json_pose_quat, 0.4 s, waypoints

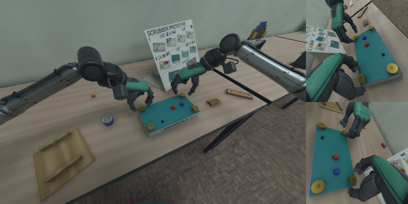R 598 -136 66, 0 0 -100, 19 98 0, 44, tips 15 17 125, 24 76 125, 6 76 125, -10 41 66, -22 39 60. L 515 46 68, -1 0 -100, -61 80 0, 44, tips 15 -18 124, 24 -76 125, 6 -77 125, -10 -40 66, -22 -39 59. Base. Head 0 26. Camera 245 0 369, 69 0 -72, 0 -100 0
{"right": {"position": [0.598, -0.136, 0.066], "rotation": [0.002, -0.095, -0.995, -0.001], "gripper": 0.044, "thumb": [0.015, 0.017, 0.125], "index": [0.024, 0.076, 0.125], "middle": [0.006, 0.076, 0.125], "ring": [-0.010, 0.041, 0.066], "little": [-0.022, 0.039, 0.060]}, "left": {"position": [0.515, 0.046, 0.068], "rotation": [0.003, 0.319, -0.948, 0.000], "gripper": 0.044, "thumb": [0.015, -0.018, 0.124], "index": [0.024, -0.076, 0.125], "middle": [0.006, -0.077, 0.125], "ring": [-0.010, -0.040, 0.066], "little": [-0.022, -0.039, 0.059]}, "base": [0.000, 0.000, 0.000], "head": [0.000, 0.448]}

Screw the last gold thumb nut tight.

{"right": {"position": [0.598, -0.136, 0.062], "rotation": [0.003, -0.095, -0.995, -0.002], "gripper": 0.037, "thumb": [0.015, 0.022, 0.125], "index": [0.024, 0.073, 0.125], "middle": [0.006, 0.072, 0.125], "ring": [-0.010, 0.041, 0.065], "little": [-0.021, 0.039, 0.060]}, "left": {"position": [0.513, 0.046, 0.066], "rotation": [0.003, 0.321, -0.947, -0.001], "gripper": 0.037, "thumb": [0.015, -0.021, 0.124], "index": [0.024, -0.072, 0.125], "middle": [0.006, -0.073, 0.125], "little": [-0.021, -0.039, 0.059]}}
